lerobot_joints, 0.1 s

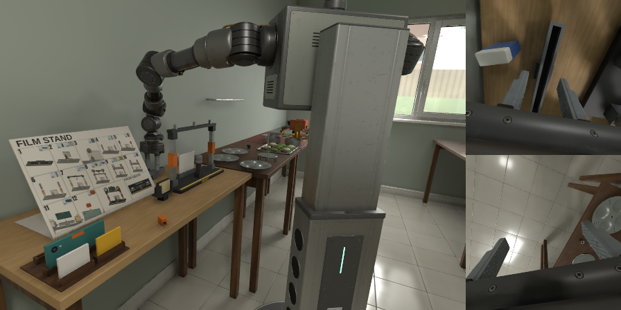R joints 116 30 -115 99 -75 20 156, 544 -250 369, 0 0 -100, 0 100 0, 110. L joints 77 57 -123 62 -47 12 -112, 470 607 59, 0 0 -100, -56 -83 0, 44. Torso joints 856. Camera -754 397 417, 96 -14 -23, -13 -99 4
{"right_j1.pos": 115.6, "right_j2.pos": 30.0, "right_j3.pos": -115.4, "right_j4.pos": 98.7, "right_j5.pos": -74.8, "right_j6.pos": 20.0, "right_j7.pos": 156.4, "right_grip.pos": 100, "left_j1.pos": 76.7, "left_j2.pos": 56.8, "left_j3.pos": -123.1, "left_j4.pos": 61.9, "left_j5.pos": -46.9, "left_j6.pos": 12.4, "left_j7.pos": -111.5, "left_grip.pos": 40, "t1.pos": 856.1}

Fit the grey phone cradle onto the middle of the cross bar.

{"right_j1.pos": 115.6, "right_j2.pos": 29.9, "right_j3.pos": -115.4, "right_j4.pos": 98.6, "right_j5.pos": -74.8, "right_j6.pos": 20.0, "right_j7.pos": 156.4, "right_grip.pos": 100, "left_j1.pos": 74.2, "left_j2.pos": 55.2, "left_j3.pos": -122.9, "left_j4.pos": 58.9, "left_j5.pos": -45.0, "left_j6.pos": 13.4, "left_j7.pos": -111.6, "left_grip.pos": 40, "t1.pos": 856.1}
